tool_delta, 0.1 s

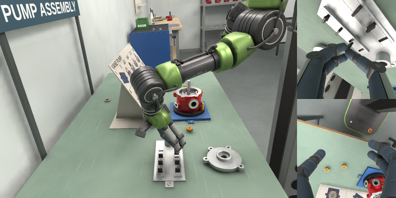R 366 319 1079, 0 100 0, 31 0 -95, 82, tips 0 -51 145, 12 49 146, -12 49 146. L 51 419 556, 46 88 -11, -46 34 82, 0, tips 0 6 145, 12 -7 146, -12 -4 146. Base. Camera 1319, -4 41 91, 100 9 0

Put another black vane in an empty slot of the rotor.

R500500500500500500501t500500500i500500500m500500500 L464518486508510520501t500496498i500505498m500502499 B500500500
